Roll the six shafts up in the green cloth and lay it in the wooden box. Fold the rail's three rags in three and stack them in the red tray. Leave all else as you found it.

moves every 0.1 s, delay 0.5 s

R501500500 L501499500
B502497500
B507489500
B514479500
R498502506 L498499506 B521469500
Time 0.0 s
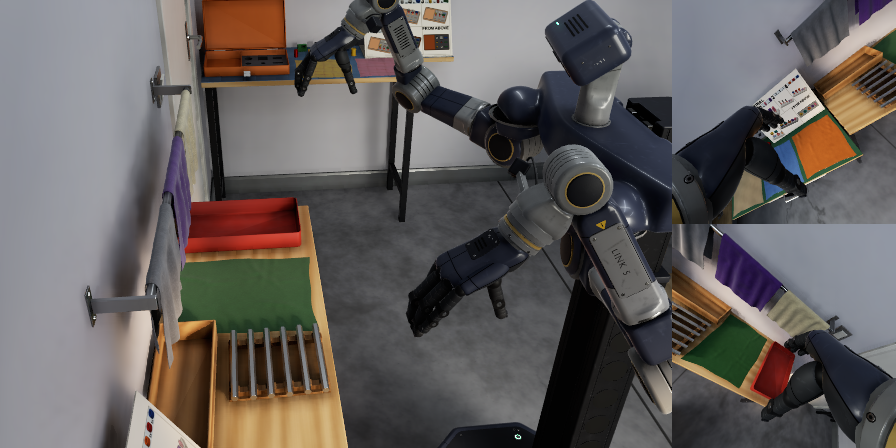C533 R493640610500600500401500489096t515488623i521606624m504606625r487607622l472604602e548652645 L539645424500600500599500511096t515512623i521394624m504394625r487393622l472396602e608654410

B527460501
B531453501
R500500502 B534449501
B535448500
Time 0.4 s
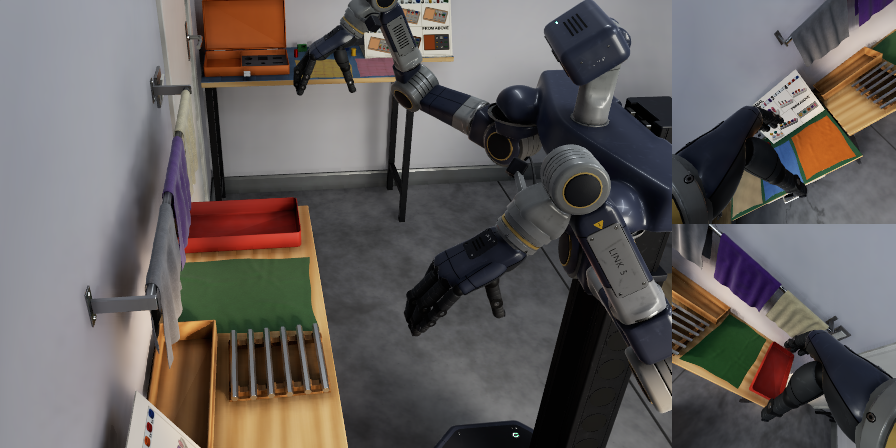C533 R490639612500600501401500488096t515488623i521606624m504606625r487607622l472604602e544652649 L536645427500600501599500511096t515512623i521394624m504394625r487393622l472396602e605654414

B535448500
B533451501
B530455501
B525461500
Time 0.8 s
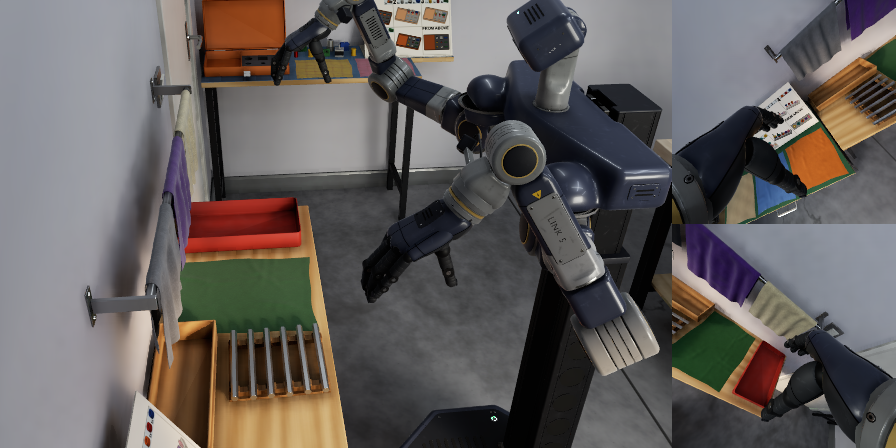C533 R474640632500600500401500488096t515488623i521606624m504606625r487607622l472604602e529652667 L520644447500600500599500511096t515512623i521394624m504394625r487393622l472396602e590654432

B520470500
B514480500
B507490500
hold
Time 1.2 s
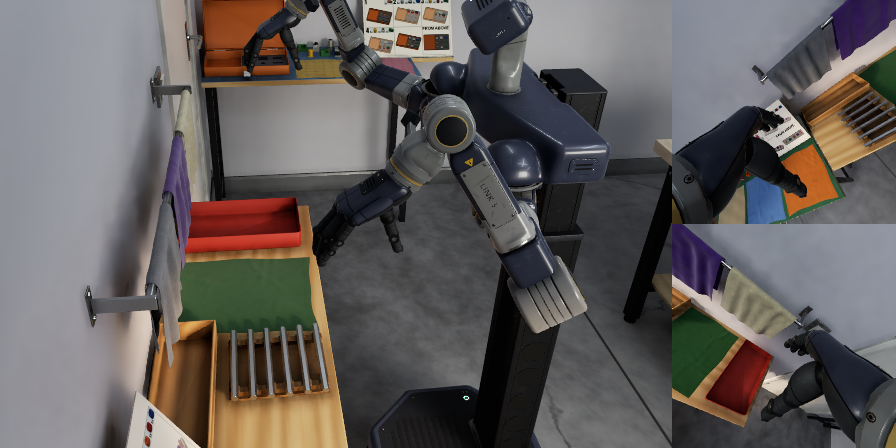C533 R456640652500600500401500488096t515488623i521606624m504606625r487607622l472604602e512652687 L503644466500600500599500512096t515512623i521394624m504394625r487393622l472396602e573654451

hold
hold
hold
hold
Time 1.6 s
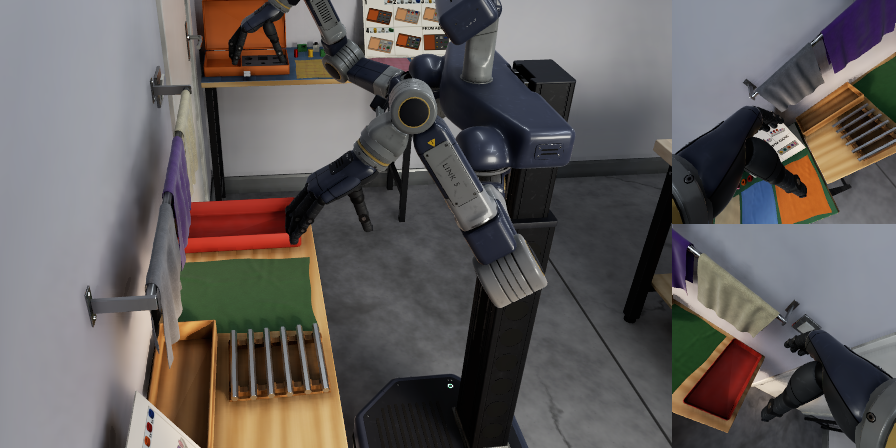C533 R449640661501600500401500488096t515488623i521606624m504606625r487607622l472604602e505652695 L496644476500600500599500511096t515512623i521394624m504394625r487393622l472396602e566654460

hold
hold
hold
hold
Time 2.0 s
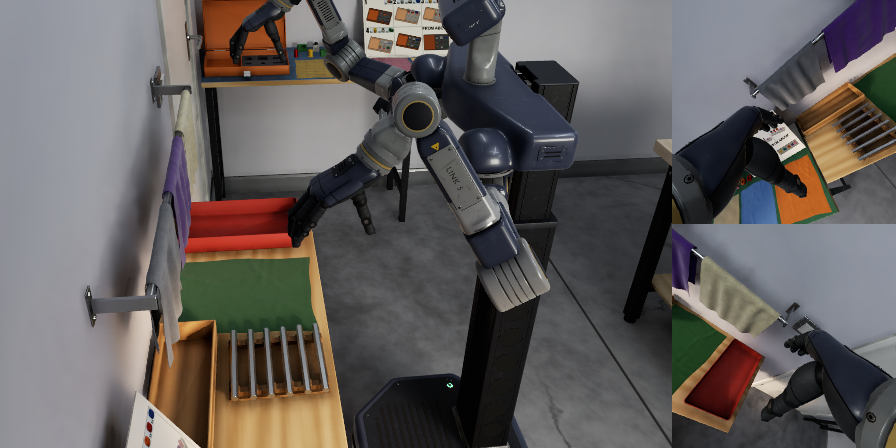C533 R450639659500600500401500488096t515488623i521606624m504606625r487607622l472604602e504652696 L497645474500600500599500512096t515512623i521394624m504394625r487393622l472396602e566654460

L501502502t500499500i500501500m500502500r500502500l500501501e503499500
L501506504t500490501i500510501m500510500r500510500l500507504e507500500
L501511506500500501500t500488501i500513501m500512500r500512500l500508504e513502500
L501516508t500486501i500513501m500512500r500512500l501508504e517504500
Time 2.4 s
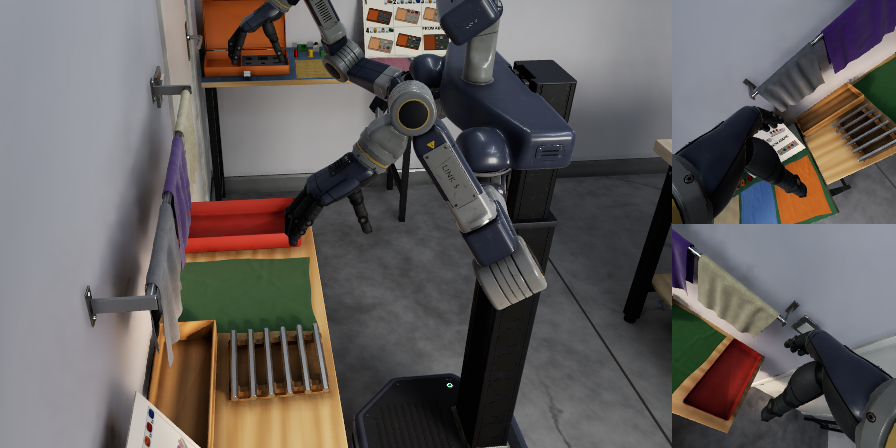C533 R449640660500600500401500488096t515488623i521606624m504606625r487607622l472604602e504652696 L496645475500600500599500512096t515512623i521394624m504394625r487393622l472396602e566654460

L502521510500500502500t500487500i500512500m500512500r500512500l501508503e517506501
L502525512t500488500i500511500m500512500r500512500l500508503e514515500
Re500501500 L501530515500500502500t500488500i500510500m500512500r500512500l500509502e509522501
L500534517500500503500t500489500i500511500m500512500r500512500l500514501e507525502
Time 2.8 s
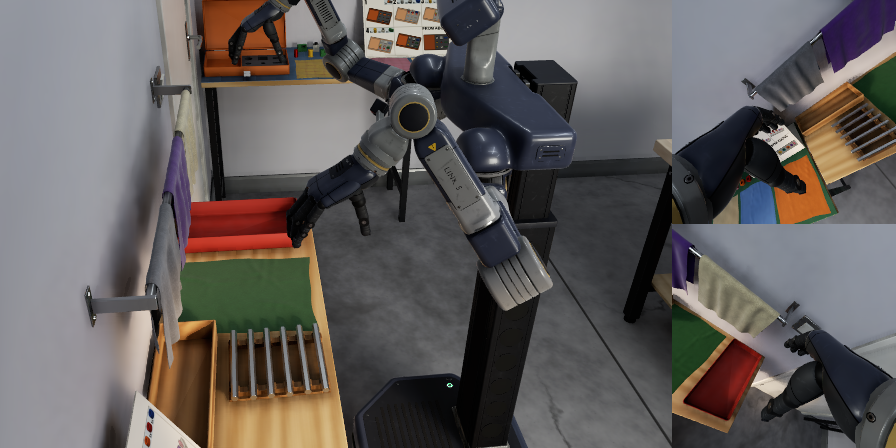C533 R449640660500600500401500488096t515488623i521606624m504606625r487607622l472604602e504652696 L496647476500600500599500512085t515503624i521404625m504403625r488402622l472402606e569655460

L500537518500500503500t500490500i500512500m500512500r500512500
L501539519500500503500t500491500i500508500m500511500r500511500l500509499
L502541520499500503500t500492500i500506500m500505500r500505500l500508500e502539507
L502544520499499503500t500497500m500503500r500503500l500504500
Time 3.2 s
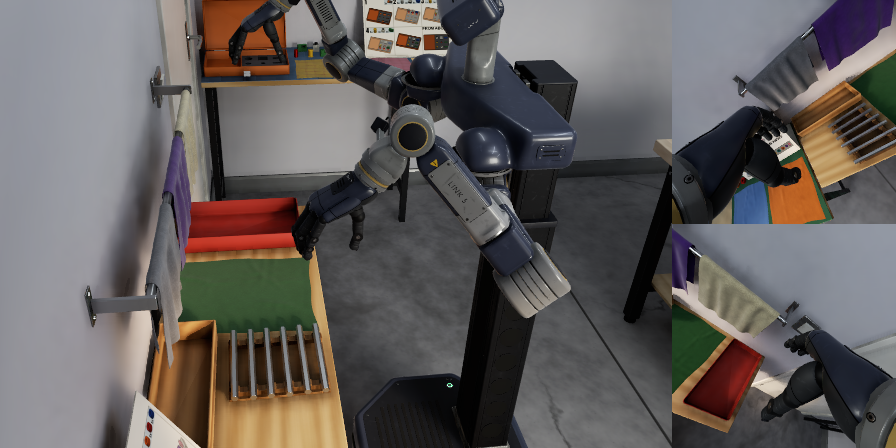C533 R450640660500600500401500488096t515488623i521606624m504606625r487607622l472604602e504652696 L496658481498600500599502512055t515488624i521419626m504418625r488417622l472412609e575660461

L501545521500499503500t500501500l500504500
L500546522500500503500t500496499i500504499m500503499
L501546522500500503500t500499500i500501500m500501500e512538520
L501546522500500503500t500499500e514537524
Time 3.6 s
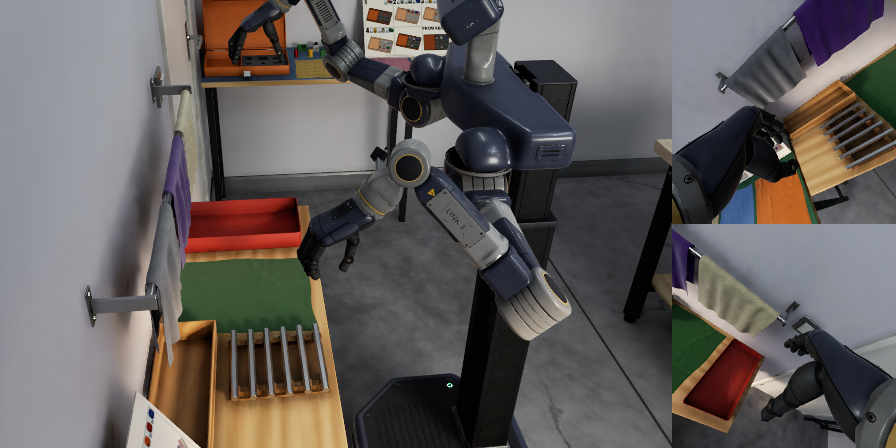C533 R450640660500600500401500488096t515488623i521606624m504606625r487607622l472604602e504652696 L495676489493600499599507512031t515476625i521430626m504431625r488431622l473427609e578675463

L501545522499500503500e515538527
L501544521499500503500e517536532
L501540519500500503500e520526529
L501537518500500503500e523500512
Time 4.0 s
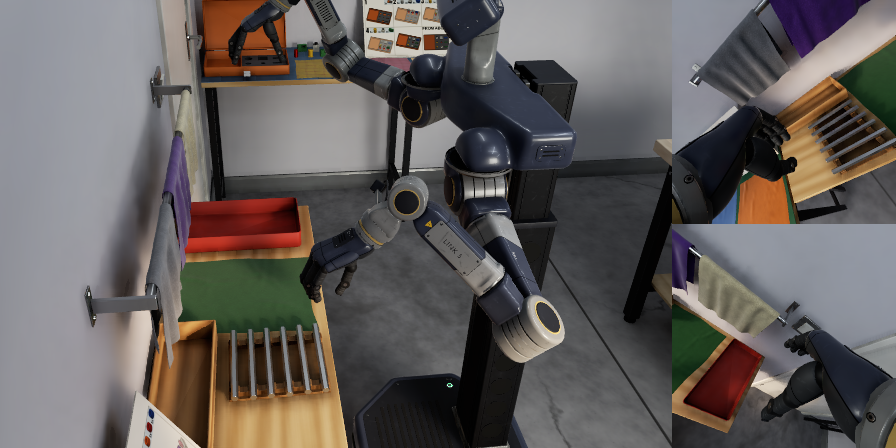C533 R449640660500600500401500488096t515488623i521606624m504606625r487607622l472604602e504652696 L495696499489599499599511513025t515473624i521434625m504433625r488432622l472430609e582693470

L501536518499500502500e520472486
L502535517499500502500e511468480
L502533515500500502500e504483489
L501530513500500502500e499494495
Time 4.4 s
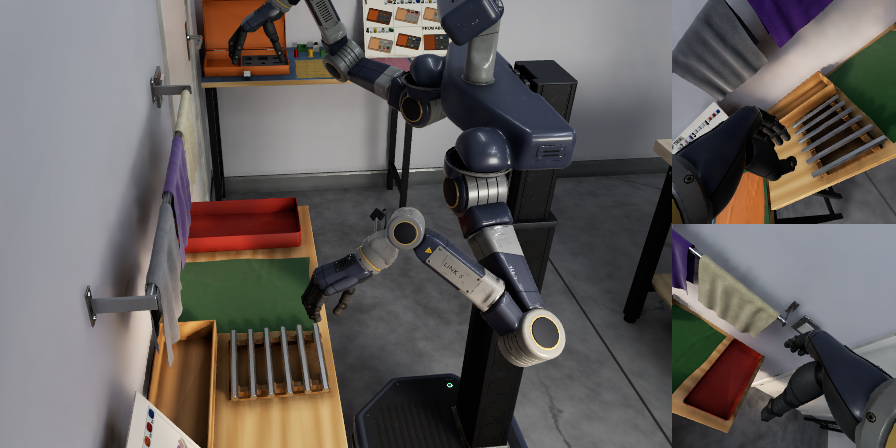C533 R449640660500600500401500488096t515488623i521606624m504606625r487607622l472604602e504652696 L494716508485599498598515513026t515474624i521433626m504433625r488432622l472430609e590708483

L501525511e495498496
L502519510500500501500e495498496
L502514507e495498496
L501509504500500501500e496497496
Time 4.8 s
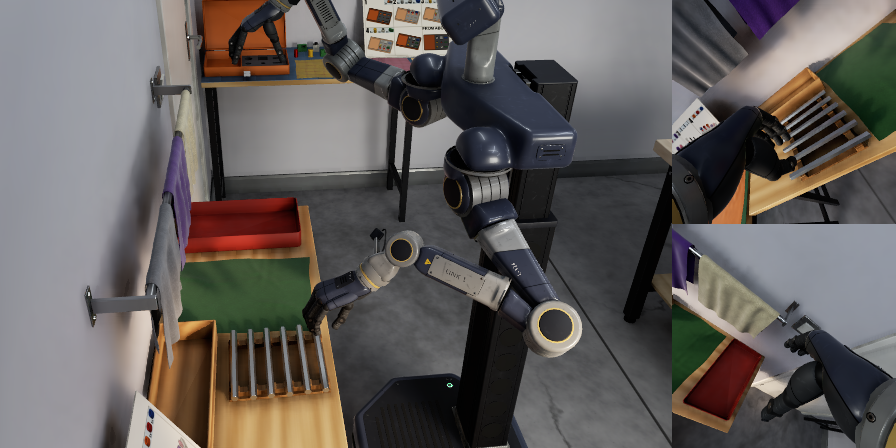C533 R450640660500600500401500488096t515488623i521606624m504606625r487607622l472604602e504652696 L494731515481598497597519513026t515474624i521433626m504433625r488432622l472430609e595699478

Le497498497
L501501500
hold
hold
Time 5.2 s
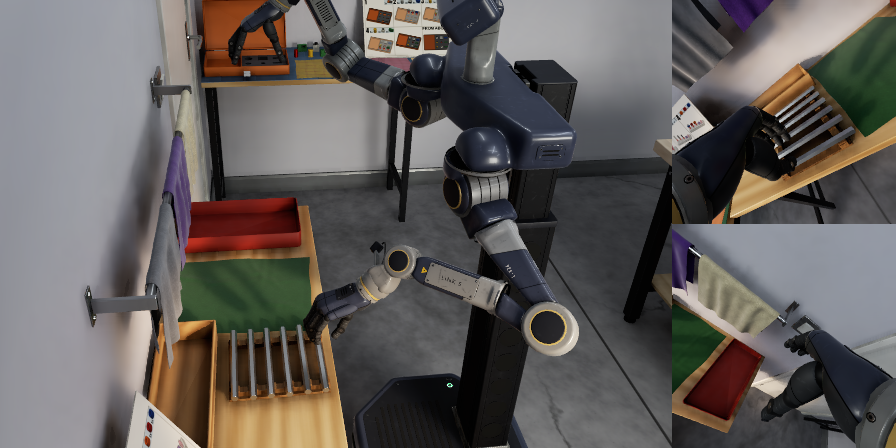C533 R449640660500600500401500488096t515488623i521606624m504606625r487607622l472604602e504652696 L494740520480598497597520513026t515474624i521433626m504433625r488432622l472430609e594698477

hold
hold
hold
L502499499
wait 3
L499503501e496501498
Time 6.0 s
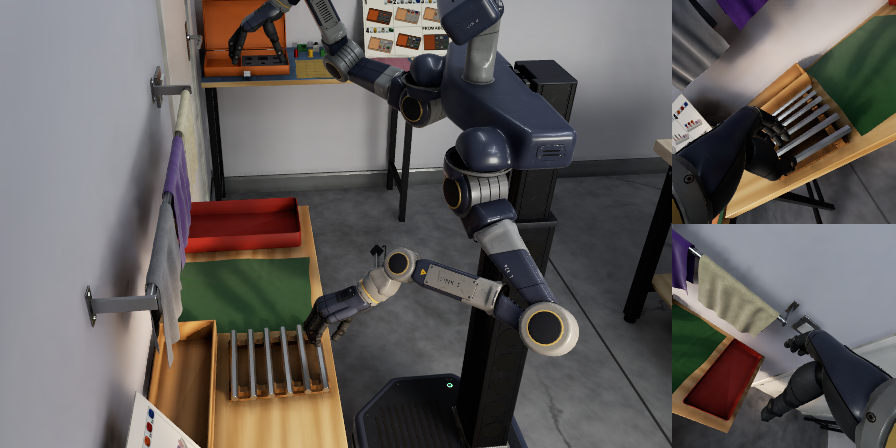C533 R449640660500600500401500488096t515488623i521606624m504606625r487607622l472604602e504652696 L494741520479598497597521513026t515474624i521433626m504433625r488432622l472430609e593697476

L498507502e492500497
L498511503e489499495
L497514502e487498494
L497515502500499500500e486498493
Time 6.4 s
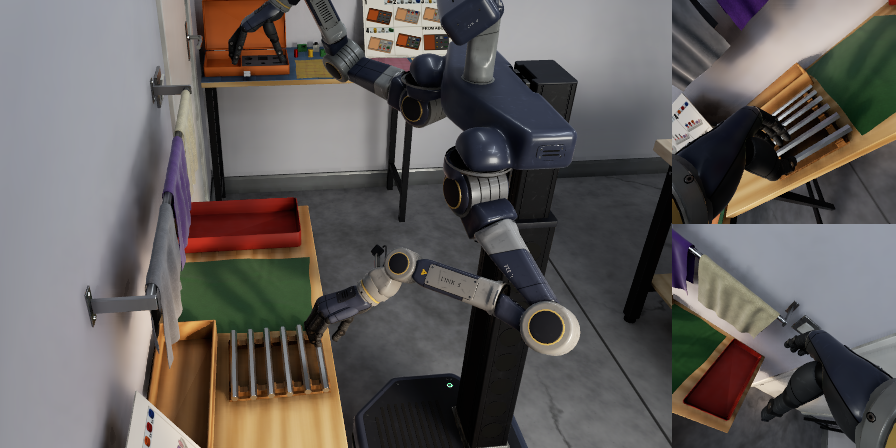C533 R450640660500600500401500488096t515488623i521606624m504606625r487607622l472604602e504652696 L494741520479598497597521513026t515474624i521433626m504433625r488432622l472430609e593697476

L498514502e487497494
L500512501e491497495
L501511500e493498497
L501510500e495498497
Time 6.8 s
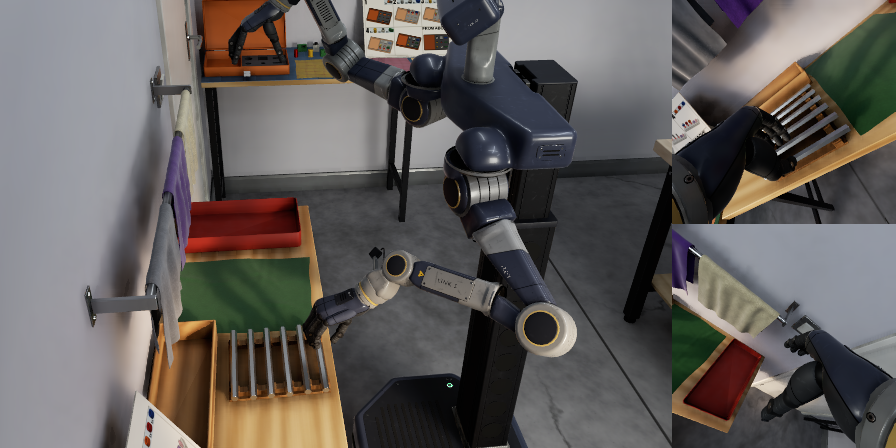C533 R449640660500600500401500488096t515488623i521606624m504606625r487607622l472604602e504652696 L493745521479598497597521513026t515474624i521433626m504433625r488432622l472430609e589696474

L501510500e495498497
L501508500e493498497
L501505499e494497496
Le496498498
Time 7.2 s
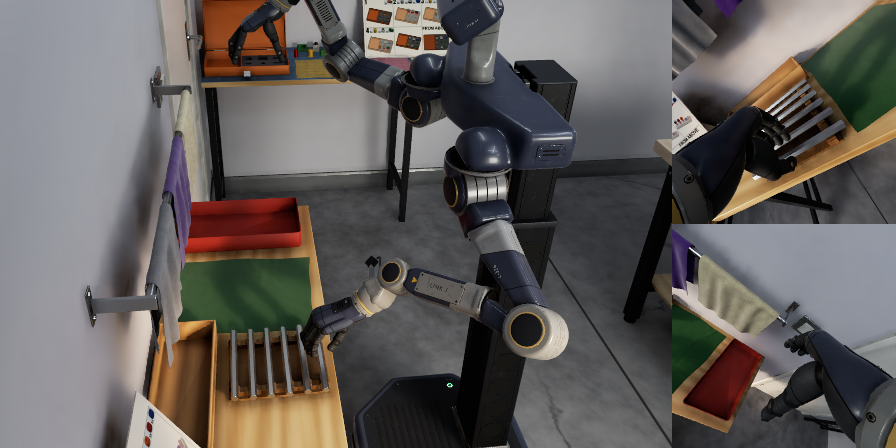C533 R449640660500600500401500488096t515488623i521606624m504606625r487607622l472604602e504652696 L492751521479598497597521514026t515474624i521433626m504433625r488432622l472430609e585695472

L501500500
hold
hold
L500499500t500496500i500505500m500504500r500504500l500504500
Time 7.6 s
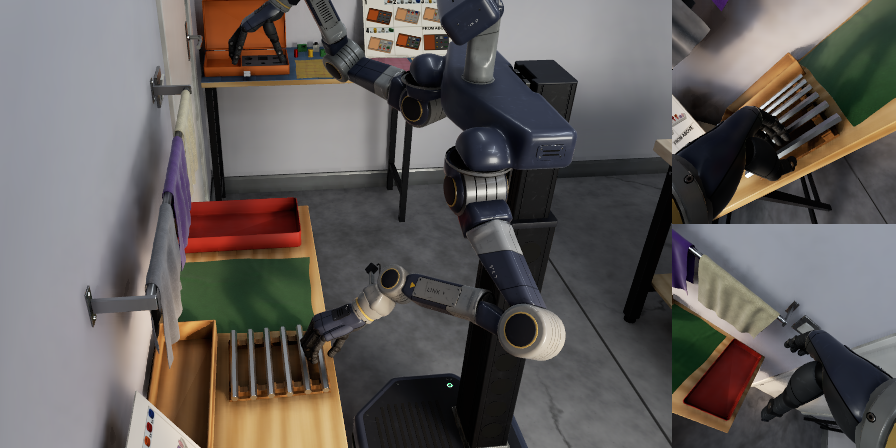C533 R449640660500600500401500488096t515488623i521606624m504606625r487607622l472604602e504652696 L492755521479598497597521514026t515474624i521433626m504433625r488432622l472430609e583694471

L499499500t500495500i500506500m500505500r500505500l500505500
Lt500495500i500506500m500505500r500505500l500505500
L500500500t500496500i500506500m500505500r500505500l500505500
Lt500496500i500506500m500505500r500505500l500505500
Lt500496500i500502499m500505500r500505500l500505500
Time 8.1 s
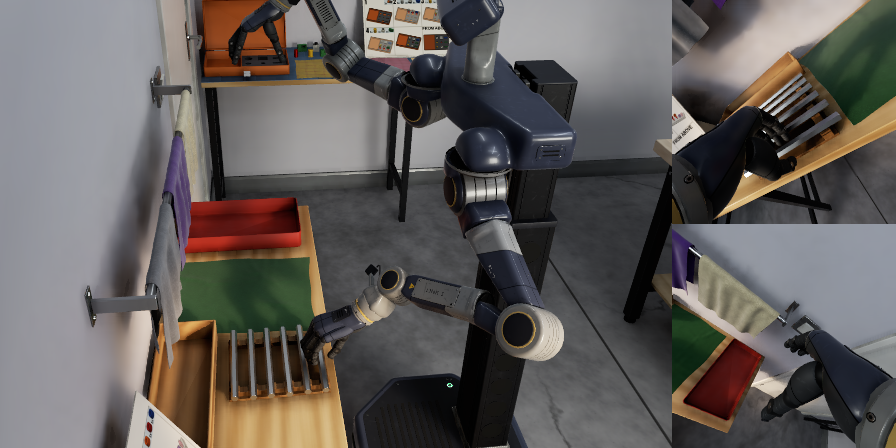C533 R450640660500600500401500488096t515488623i521606624m504606625r487607622l472604602e504652696 L492755521479598497597521514025t515473624i521434626m504434625r488433622l472431609e582694471

Lt500501500r500505500l500505500
Lt500493498i500507498m500502499r500507500l500506500
Lt501485495i499511497m500504498r500502499
Lt502479492i499513496m500505497r500504498
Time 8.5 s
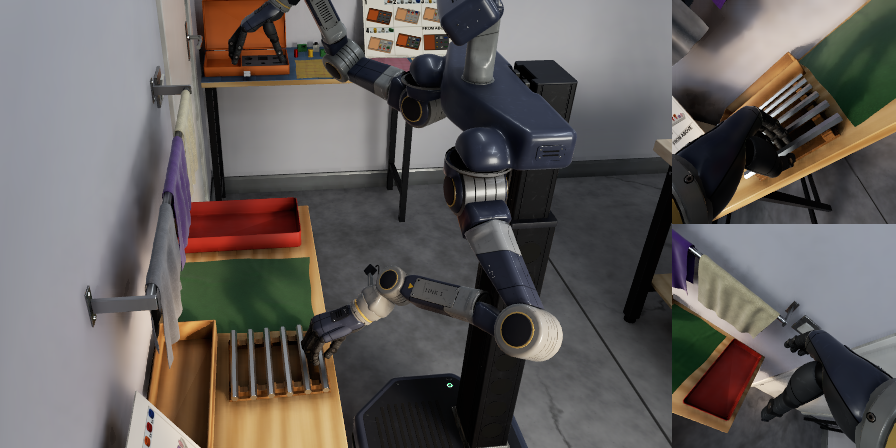C533 R449640660500600500401500488096t515488623i521606624m504606625r487607622l472604602e504652696 L491755521479598497597521514013t515468625i521441626m504440626r488440622l472438609e582694471

L502500500r501504498
L502498500t502480493m500506497r501504499l500501500
L501495500i499513495
L500491500
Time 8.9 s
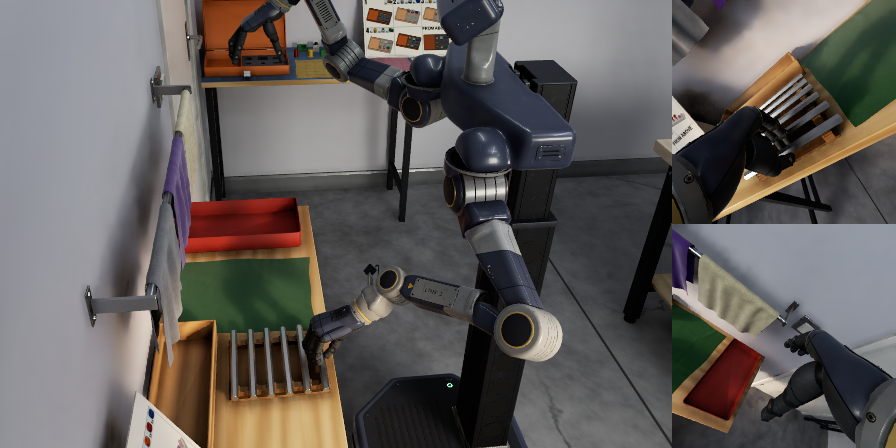C533 R449640660500600500401500488096t515488623i521606624m504606625r487607622l472604602e504652696 L491755521479598497597521514010t515467624i521443626m504442626r487444623l472445609e582694471

L500487501
L497483504500500499500
L493480508500500498500
L492482511501501497500
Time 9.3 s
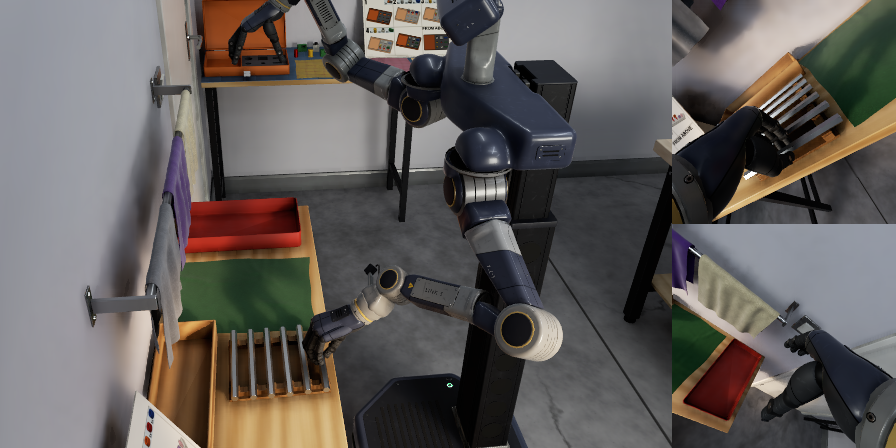C533 R449640660500600500401500488096t515488623i521606624m504606625r487607622l472604602e504652696 L491754521480598497597521514009t515466624i521443626m503442625r488443622l472446609e582694470

L493485511501501497500m501504498
L496491507500500498500
hold
hold
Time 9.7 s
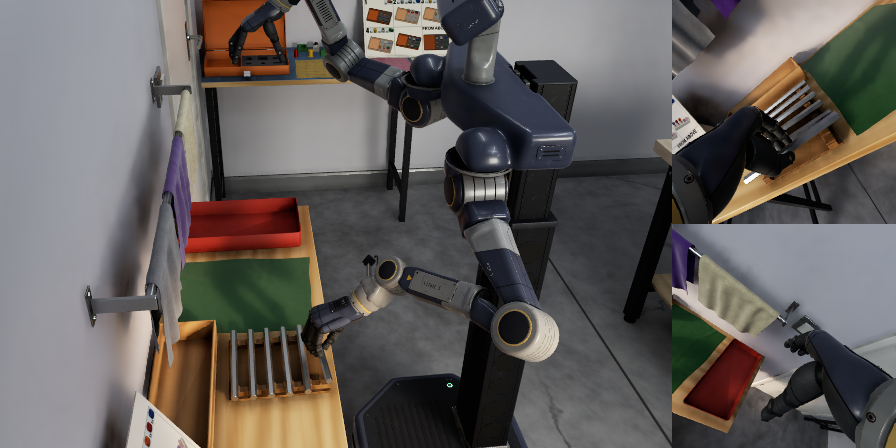C533 R450640660500600500401500488096t515488623i521606624m504606625r487607622l472604602e504652696 L490747523481598497597519514008t516466624i520443626m503443625r488445622l472447609e577692469

hold
L498500507500501499500e487502501
L493500517e475509505
L488500529500501498500e462520513
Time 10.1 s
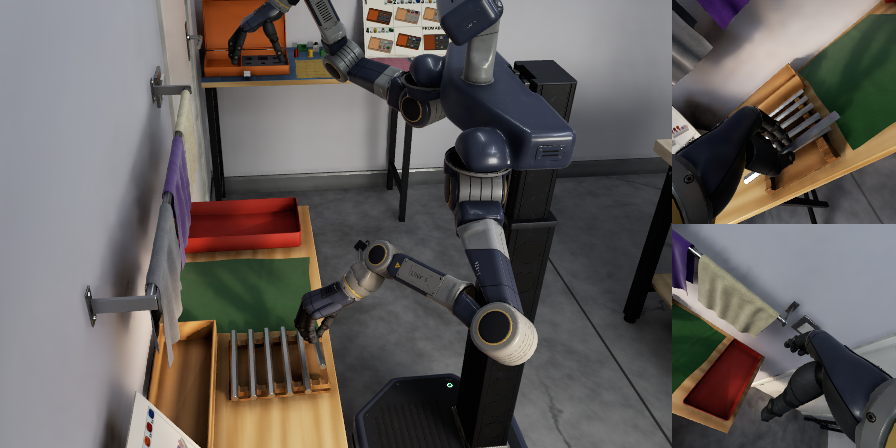C533 R449640660500600500401500488096t515488623i521606624m504606625r487607622l472604602e504652696 L487743526484599498598516513008t516466624i520443626m504443625r488445622l472447609e571693468

L484500539500501497500e451526521
L482500547500502496500e445527529
L481500549501502496500e446523536
L483500547501502496500e452517537
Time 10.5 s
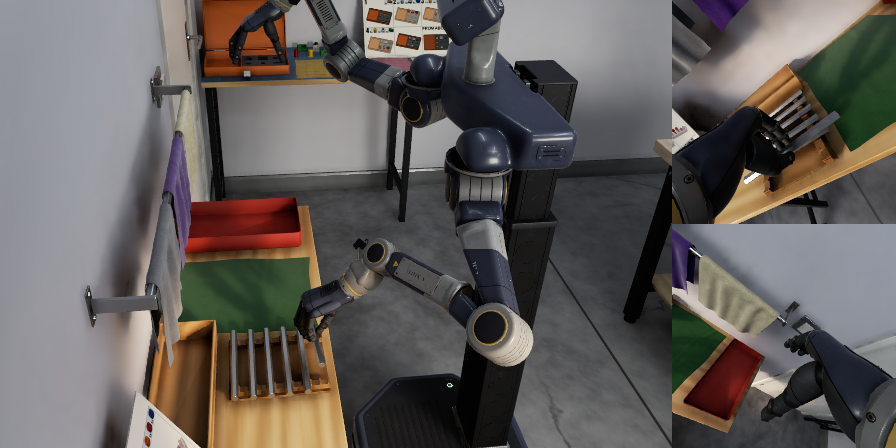C533 R450640660500600500401500488096t515488623i521606624m504606625r487607622l472604602e504652696 L486743529485599498598515512008t516466624i520443626m504443625r488445622l472447609e566695469

L485500544500502497500e458511535
L487502539500502498500e465506532
L489505535500502498500t500481493m500503499r500503498e472504529
L490507534501502498500e476503528
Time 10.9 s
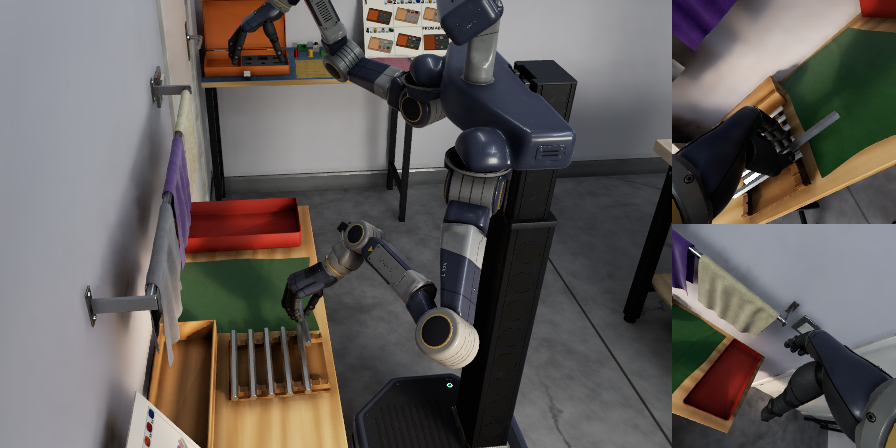C533 R449640660500600500401500488096t515488623i521606624m504606625r487607622l472604602e504652696 L478744548491600499599509510008t516466624i520443626m504443625r488445622l472447609e543705481

L490509533501502498500e478502527
L491511530500502499500e482501525
L492512526500501499500e486500522
L494512519e491500516
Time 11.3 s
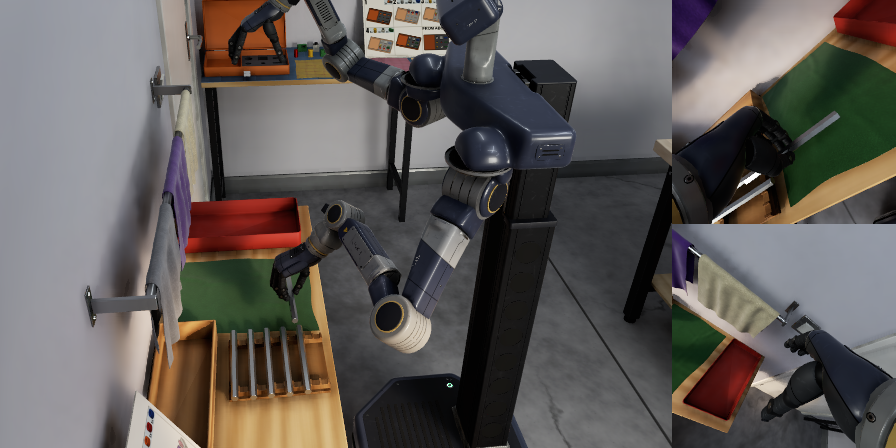C533 R449640660500600500401500488096t515488623i521606624m504606625r487607622l472604602e504652696 L471745566496600499600504507008t516466624i520443626m504443625r488445622l472447609e527709495

L497511512501501500500
L499509505
L500509501
L501509499
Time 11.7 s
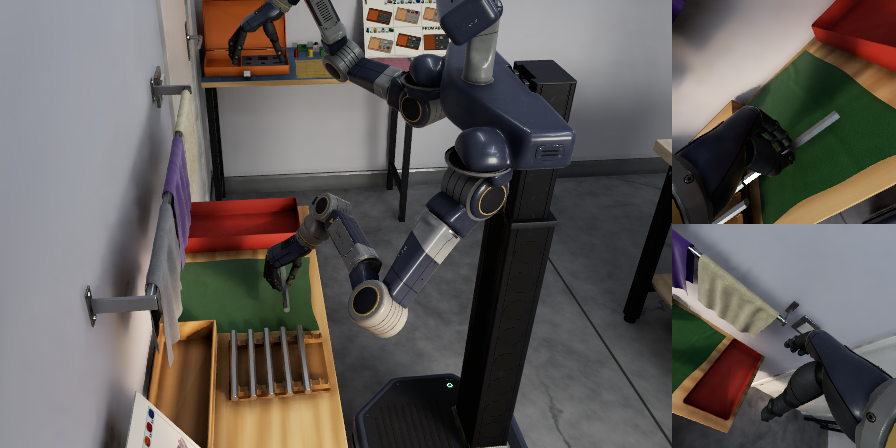C533 R449640660500600500401500488096t515488623i521606624m504606625r487607622l472604602e504652696 L467750579500600499600500505008t515466624i520443626m504443625r487445621l472447609e518709506

L501509499
L501507499
L501504499
L501501499
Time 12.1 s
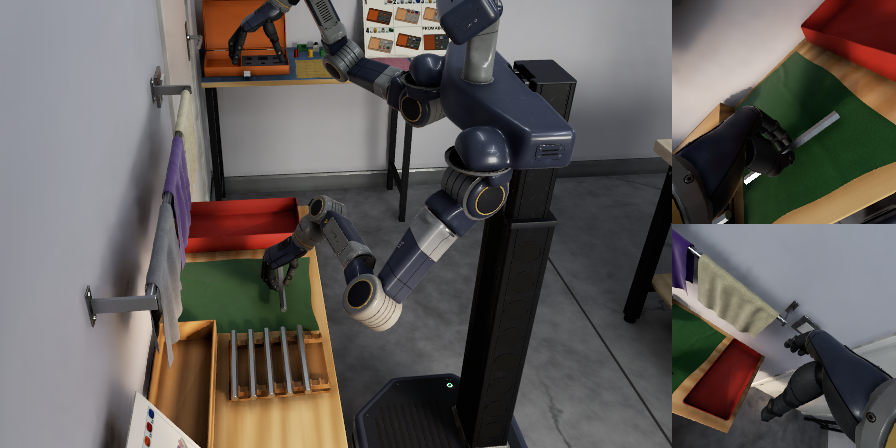C533 R449640660500600500401500488096t515488623i521606624m504606625r487607622l472604602e504652696 L465755583500600500600500504008t515466624i520443626m504443625r487445621l472447609e518710509

hold
Lt499481493r500501499
hold
Lt500485495i500510497m500503499r500501500
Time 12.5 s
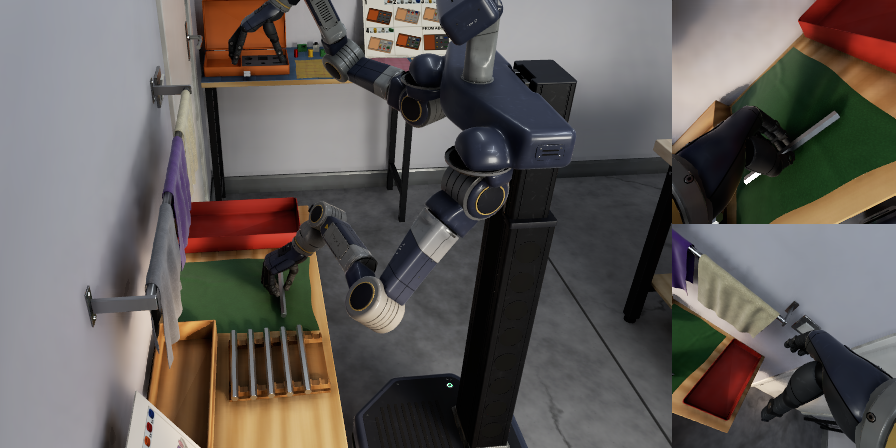C533 R449640660500600500401500488096t515488623i521606624m504606625r487607622l472604602e504652696 L465759583500600500600500504008t515466624i520443626m504443625r487445621l472447609e519711509

Lt500495499i500503499m500501500
Lt501501500i500499500m500499500r501500500l500499500
L501500499t500502500i500498500m500498500r500499500l500497500
Lt500503500i500497500m500497500r500497500l500496500
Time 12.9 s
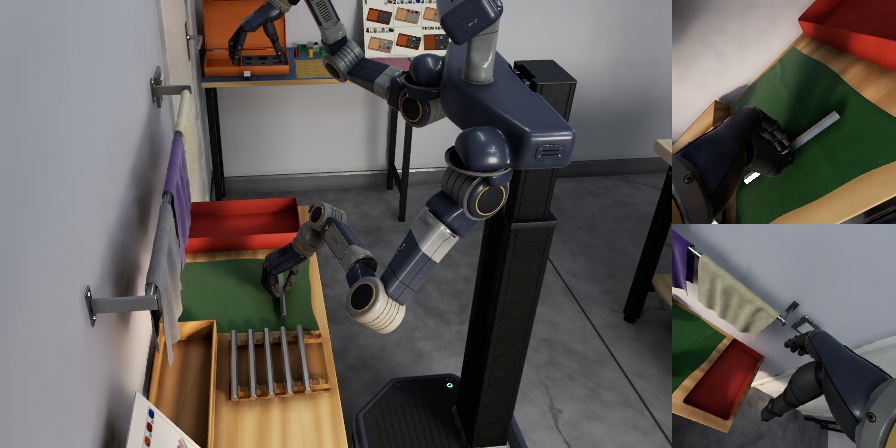C533 R449640660500600500401500488096t515488623i521606624m504606625r487607622l472604602e504652696 L465759583500600500600500504008t515466624i520443626m504443625r487444621l472447609e519712509

Lt500504500i500496500m500496500r500495500l500495500
Lt500507500i500492500m500492500r500492500l500488500
Lt500505500r500491500l500489500
Lt500502500i500496499
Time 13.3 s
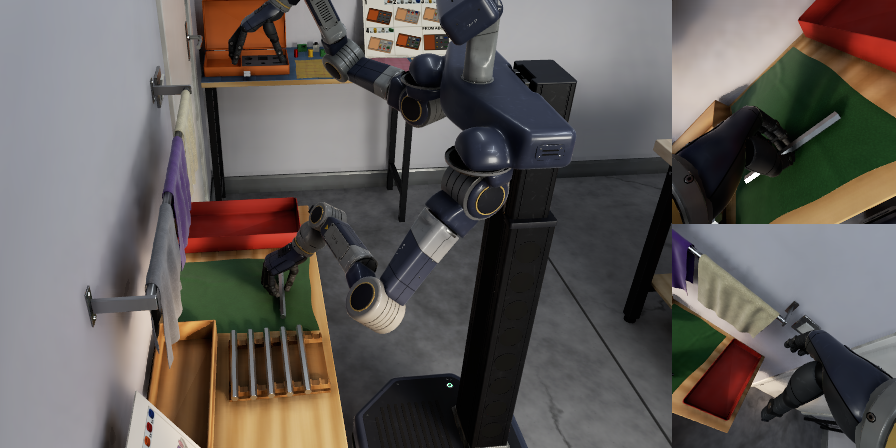C533 R449640660500600500401500488096t515488623i521606624m504606625r487607622l472604602e504652696 L465759583500600500600500504012t515468624i520441626m504442625r488444621l472446609e519712509

Ll501496500
Lt500499500
hold
hold
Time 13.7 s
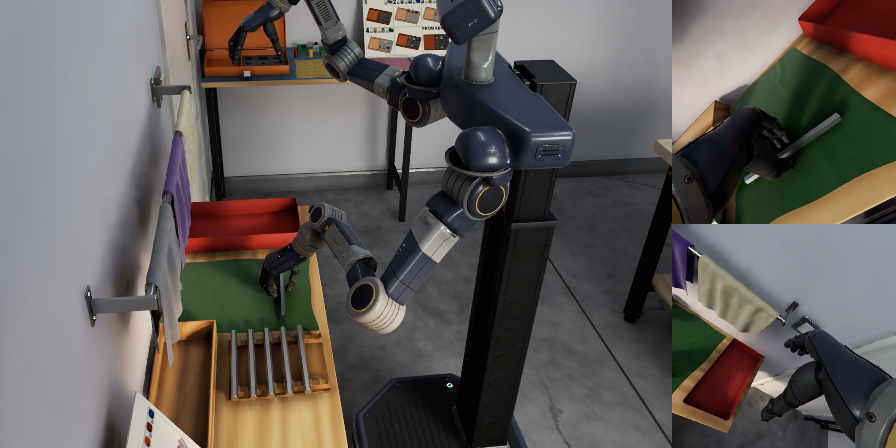C533 R449640660500600500401500488096t515488623i521606624m504606625r487607622l472604602e504652696 L465759583500600500600500504026t515474624i521433626m504434625r487436621l472434609e519712509

L501497500
L501494500
L501490499
L501487497
L504482488500499501500e499495490
L507477479500499503500e504495482
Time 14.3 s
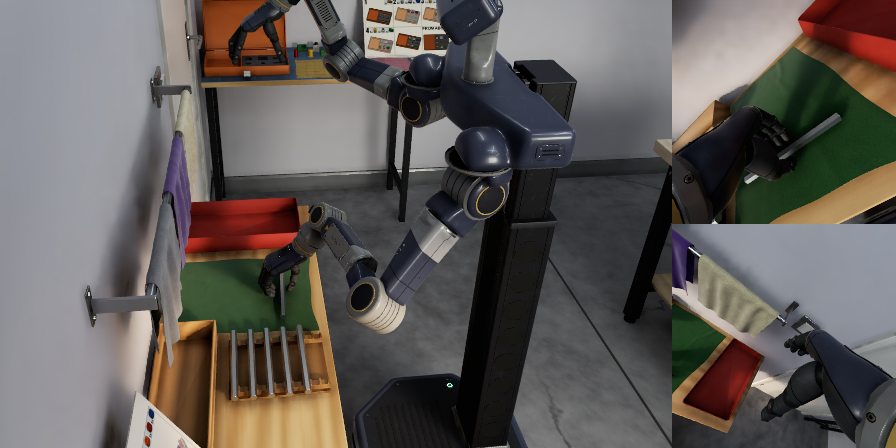C533 R449640660500600500401500488096t515488623i521606624m504606625r487607622l472604602e504652696 L465759583500600500600500504027t515474624i521432625m504433625r487433621l473430609e519712509

L509477474500499504500e510496479
L509481476500499503500
L506490485
hold
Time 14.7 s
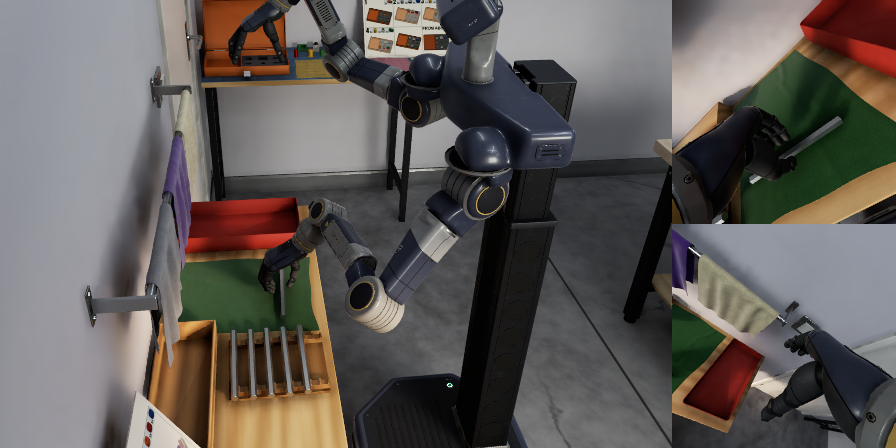C533 R449640660500600500401500488096t515488623i521606624m504606625r487607622l472604602e504652696 L465755582500600500600500504027t515474624i521432625m504433625r487433621l473430609e518711509

L500499499
hold
hold
hold
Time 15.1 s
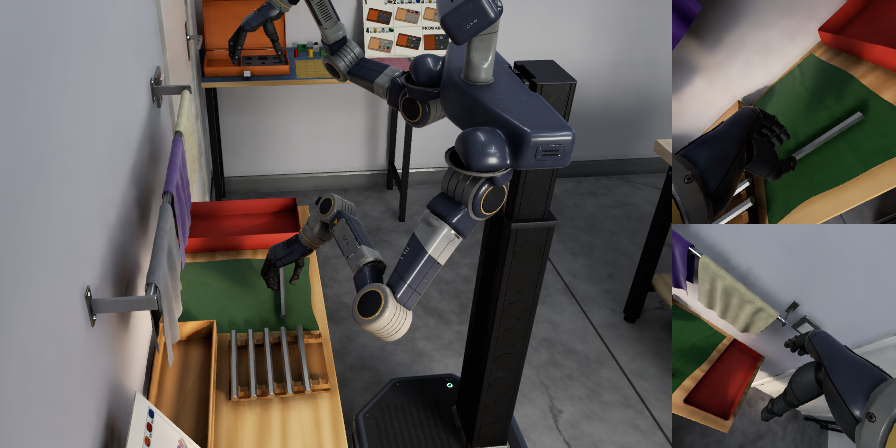C533 R450640660500600500401500488096t515488623i521606624m504606625r487607622l472604602e504652696 L469745572495600500600505506027t515474624i521432625m504433625r487432621l473430609e523709499

L503500494500499501500
L505500488
L508500480500499502500
L510499471499498503500e521499477
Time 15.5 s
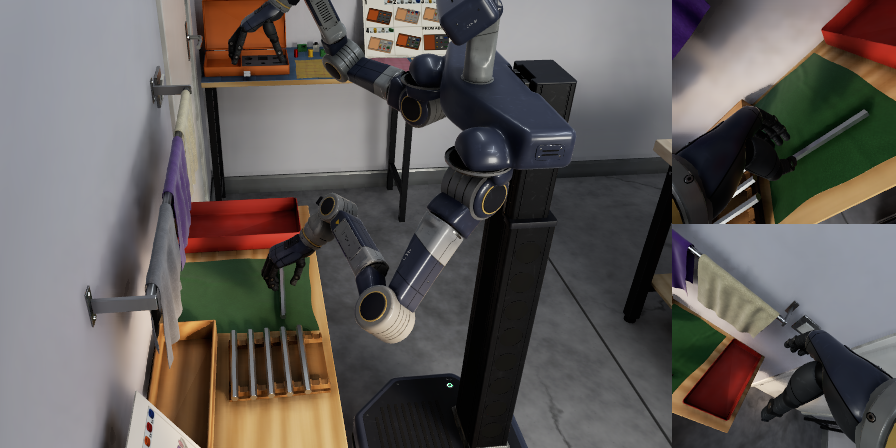C533 R449640660500600500401500488096t515488623i521606624m504606625r487607622l472604602e504652696 L469745572495600500600505506027t515474624i521432625m504433625r487432621l473430609e523709499

L512499464499498504500e528496471
L513500459500498504500e535493467
L514500455500497504500e539488466
L514500454500497504500
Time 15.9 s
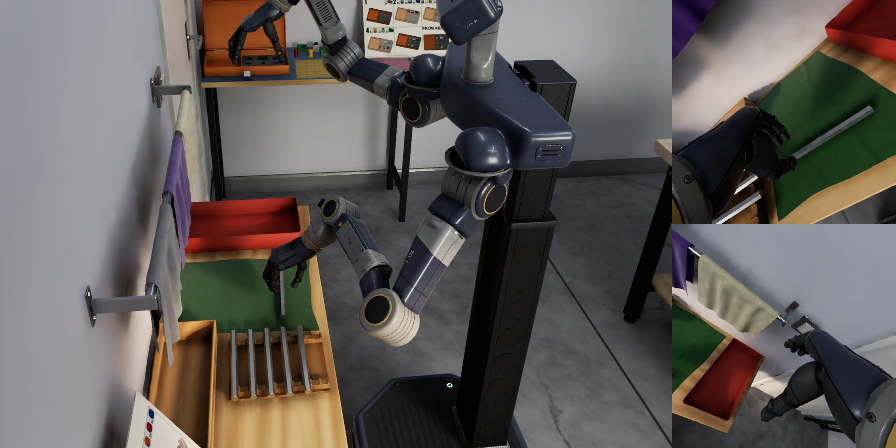C533 R449640660500600500401500488096t515488623i521606624m504606625r487607622l472604602e504652696 L470745567493600500600507507027t515474624i521432625m504433625r487432621l473430609e527710495

L513500456500498503500
L512500458499498503500
L510500463499499503500
L508500469500499502500
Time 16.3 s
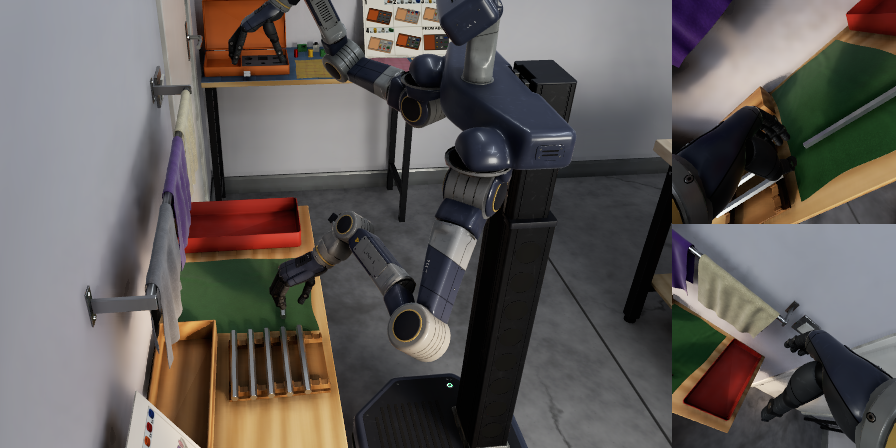C533 R449640660500600500401500488096t515488623i521606624m504606625r487607622l472604602e504652696 L476745550487599498599513511027t515474624i521432625m504433625r487432621l473430609e542707482

L506503473500499501500e523481489
L504507477500500501500
L502510482
L502511487500500501500
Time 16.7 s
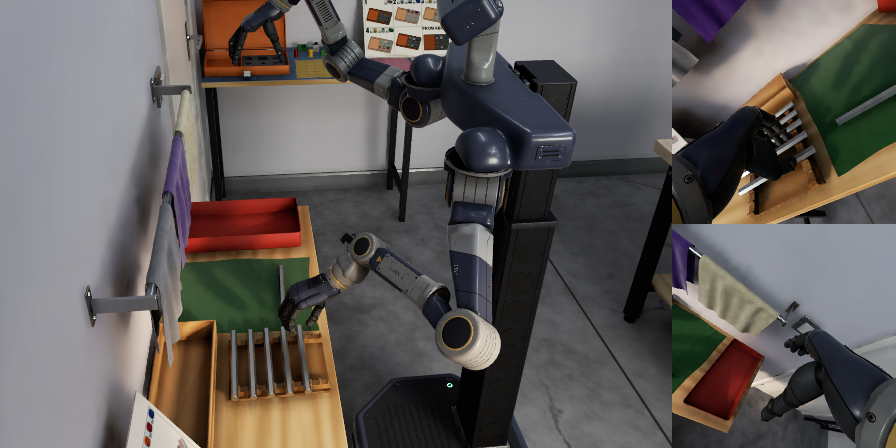C533 R450640660500600500401500488096t515488623i521606624m504606625r487607622l472604602e504652696 L480745534482598497598518513027t515474624i521432625m504433625r487433621l473430609e557701473

L502511493
L501510498
L501509500
L501509500
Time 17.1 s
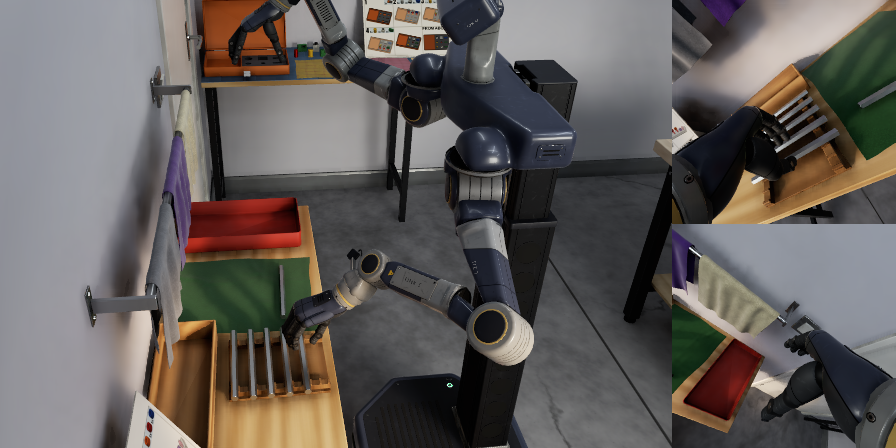C533 R449640660500600500401500488096t515488623i521606624m504606625r487607622l472604602e504652696 L482748522480598498597520513027t515474624i521432625m504433625r487432621l473430609e571692468

L501506500
L501504500
L501502500
hold
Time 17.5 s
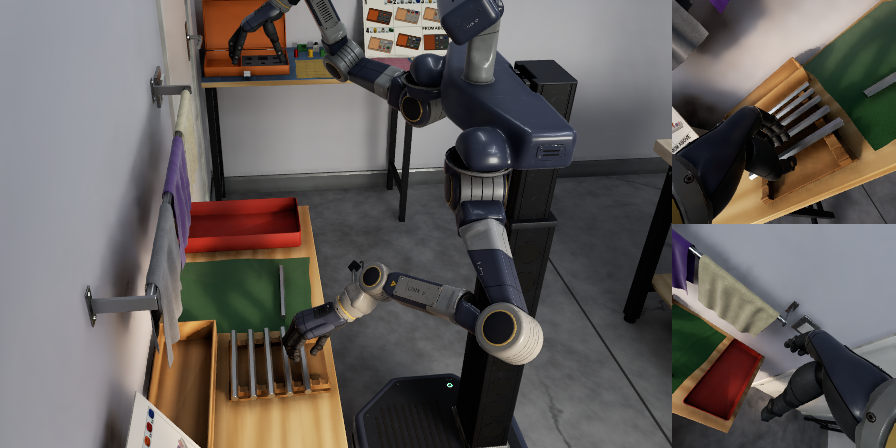C533 R449640660500600500401500488096t515488623i521606624m504606625r487607622l472604602e504652696 L483753520480598497597521513027t515474624i521432625m504433625r487432621l473430609e573693469

hold
L500500500t500495500i500504500m500505500r500505500l500505500
L499500500
L499499500t500495500i500504500m500505500r500505500l500505500
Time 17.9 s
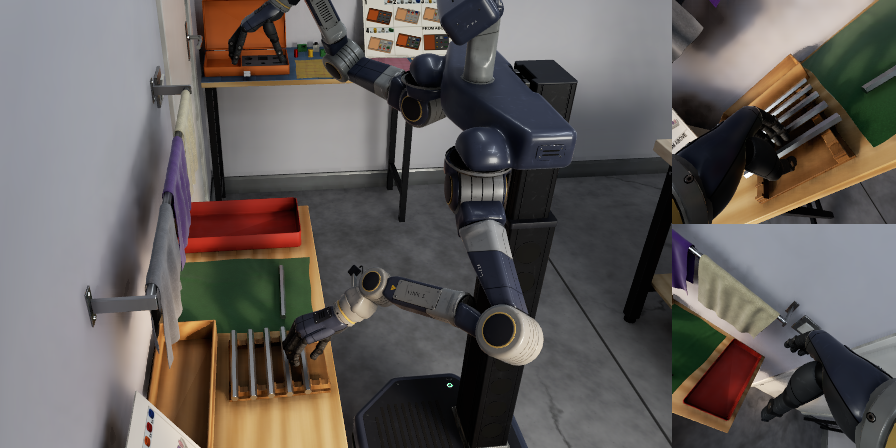C533 R449640660500600500401500488096t515488623i521606624m504606625r487607622l472604602e504652696 L483755520480598497597521514027t515474624i521432625m504433625r487432621l473430609e574695469

Lt500496500i500504500m500505500r500505500l500505500
Lt500496500i500504500m500505500r500505500l500505500
Lt500495500i501504500m500506500r500505500l500505500
Lt500501500i501504500m500501500r500505500l500506500
Li500505500r500505500l500506500
